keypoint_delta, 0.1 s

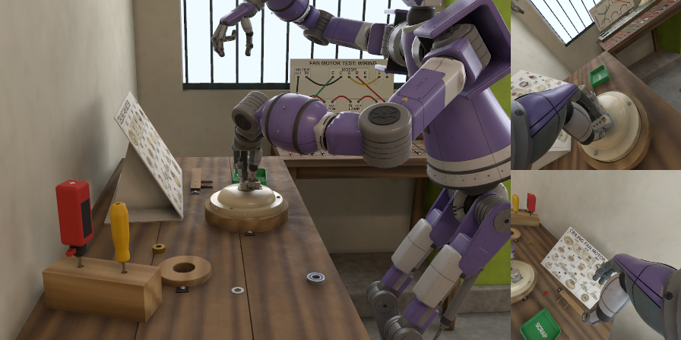R -58 116 1542, 0 100 0, -94 0 -33, 62, tips 15 8 125, 24 86 126, 6 85 125, -10 40 66. L -9 397 1218, -1 100 5, 17 5 -98, 15, tips 15 -31 124, 24 -60 126, 6 -61 125, -10 -40 61. Base. Camera 509, 0 29 96, 100 -1 0

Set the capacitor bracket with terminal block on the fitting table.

R500500500504500502496500499t500500500i500500499m500500500r500500499 L500496500497499514503501486t502479493i498512496m500509496r500500498 B500500500
